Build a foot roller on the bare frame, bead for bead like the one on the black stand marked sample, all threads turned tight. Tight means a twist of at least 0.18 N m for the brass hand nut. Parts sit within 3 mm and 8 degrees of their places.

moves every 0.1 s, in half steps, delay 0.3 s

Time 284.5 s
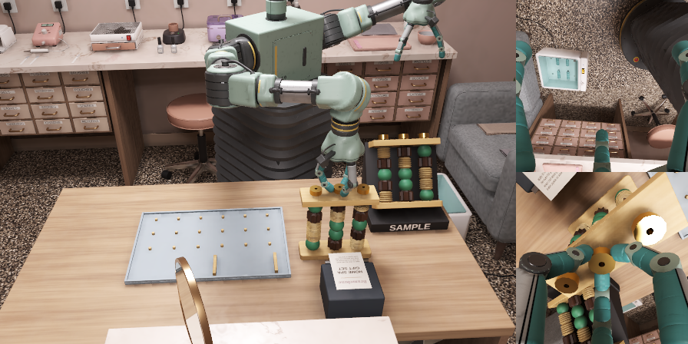C534 R545668482500600500474500596022t500481646i517509646m483510646e480614510 L622634614500600500421500439142t500582647i571459647m429459647e648603673

R500500502500628500500
R500500502500628500500
R498500502500628500500
R498500502500628498500
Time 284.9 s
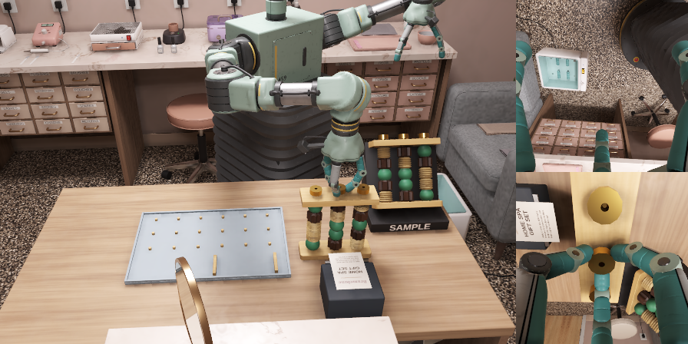C534 R545668482500600500554500584022t500481646i517509646m483510646e481617509 L622634614500600500421500439142t500582647i571459647m429459647e648603673

R498500500500628498500
R498500500500626500500
R498500500500626500500
R498500502500620500500
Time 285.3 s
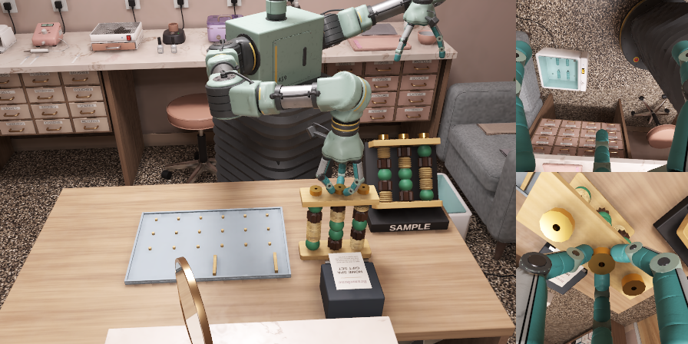C534 R545668482500600500599500515022t500481646i517509646m483510646e481620509 L622634614500600500421500439142t500582647i571459647m429459647e648603673

R498500502500582500500
R498500500500538500500
hold
Rt500507497i488498496m510492495
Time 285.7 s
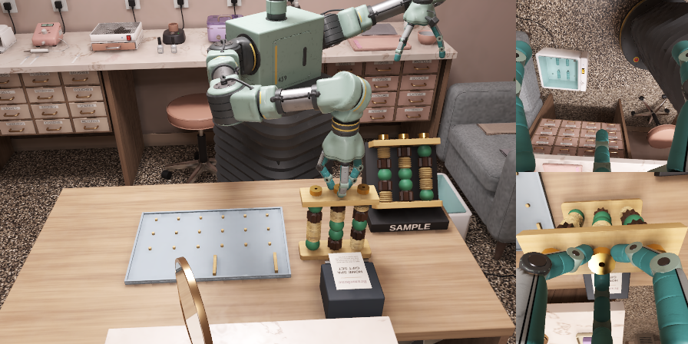C534 R546668482500600500580500440022t500481646i516509646m483510646e482624508 L622634614500600500421500439142t500582647i571459647m429459647e648603673

hold
R498496500500494500500t500504499i494499498m505496498
R498494500500488500500t500501500i500499500m501500500
R498490502500474500500t500499500i502500500m499501500
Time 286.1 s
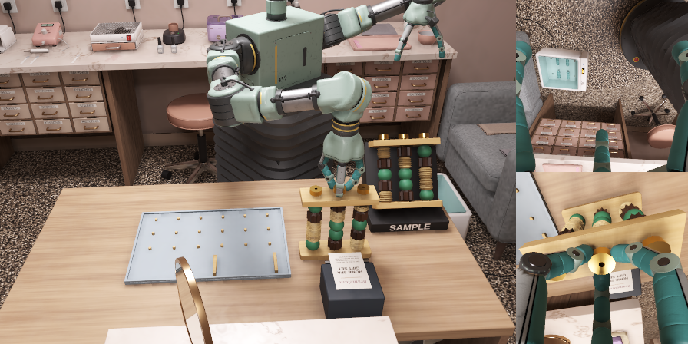C534 R546668482500600500574500433022t500481646i516510646m483510646e482625508 L622634614500600500421500439142t500582647i571459647m429459647e648603673

R496488501500456498500t500497500i503501500m498502500
R496488501500430498500t500496499i503502499m497502499
R498492502500402500500t500494500i505503500m495503500
R500494502500382500500i505503500
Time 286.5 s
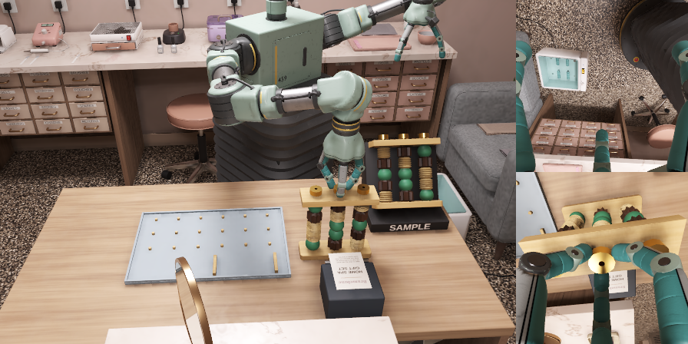C534 R546668482499600500581501442026t500479647i518510646m481511647e482624508 L622634614500600500421500439142t500582647i571459647m429459647e648603673

R500496502500374500500t500496500
R498496502500372500500t500498500m498501500
R498498502498372500500
R498498502498374500500
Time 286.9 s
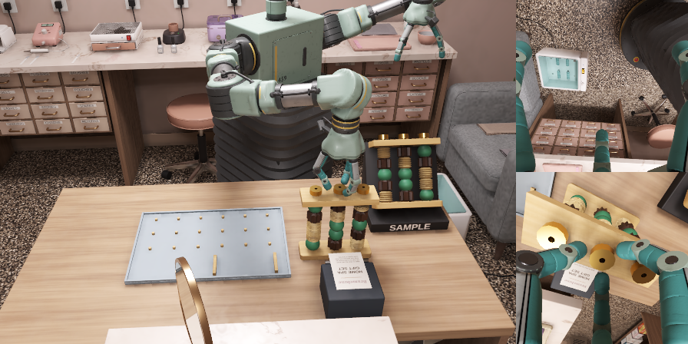C534 R545667482500600500600500503037t500473646i523513646m477513646e481620509 L622634614500600500421500439142t500582647i571459647m429459647e648603673

R498498502500374500500
R498496502500372500500
R498498502500372500500
R498498502500372500500
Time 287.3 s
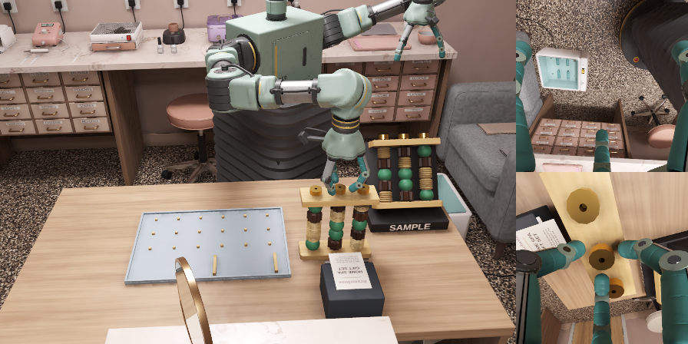C534 R545667482500600500565501576040t500472646i524514646m475514646e481616509 L622634614500600500421500439142t500582647i571459647m429459647e648603673

R498498502500374500500
R498496502500374500500
R498496502500372498500
R498498502500372500500
